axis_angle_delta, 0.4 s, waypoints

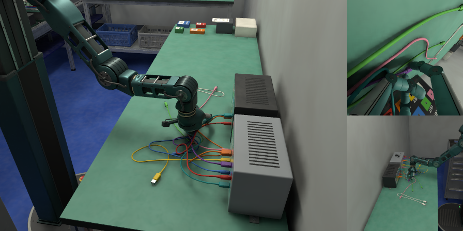R 591 4 856, 22 72 -66, 19 63 75, 32, tips 0 30 106, 19 11 153, -19 11 152. Base. Camera 660 -893 1488, -15 82 -56, 98 18 -1

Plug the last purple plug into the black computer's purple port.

position: 0.1 0.1 -0.1; rotation: 0.98 -0.10 0.14 0.1; gripper: 1.2; thumb: 0.0 0.0 0.0; index: -1.1 -0.6 -0.2; middle: 0.7 -0.4 0.0
base: 0.0 0.0 0.0
